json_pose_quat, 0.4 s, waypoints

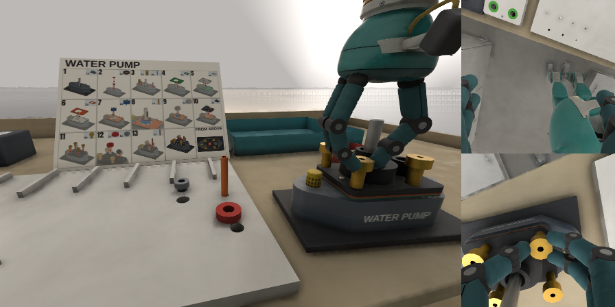R 311 -298 110, -1 0 -100, 55 83 -1, 16, tips 0 -16 145, 12 17 146, -12 17 146. L 344 275 398, 0 0 -100, 0 -100 0, 126, tips 0 75 145, 12 -74 147, -12 -74 147. Base. Head -29 18. Camera 190 -45 189, 83 -45 -31, -48 -88 0
{"right": {"position": [0.311, -0.298, 0.110], "rotation": [0.005, -0.289, -0.957, 0.003], "gripper": 0.016, "thumb": [0.000, -0.016, 0.145], "index": [0.012, 0.017, 0.146], "middle": [-0.012, 0.017, 0.146]}, "left": {"position": [0.344, 0.275, 0.398], "rotation": [0.000, 1.000, 0.001, 0.000], "gripper": 0.126, "thumb": [0.000, 0.075, 0.145], "index": [0.012, -0.074, 0.147], "middle": [-0.012, -0.074, 0.147]}, "base": [0.000, 0.000, 0.000], "head": [-0.499, 0.319]}

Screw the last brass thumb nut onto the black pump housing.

{"right": {"position": [0.310, -0.296, 0.111], "rotation": [0.002, -0.693, -0.721, 0.003], "gripper": 0.001, "thumb": [0.000, -0.001, 0.138], "index": [0.012, 0.005, 0.141], "middle": [-0.012, 0.005, 0.142]}, "head": [-0.496, 0.317]}
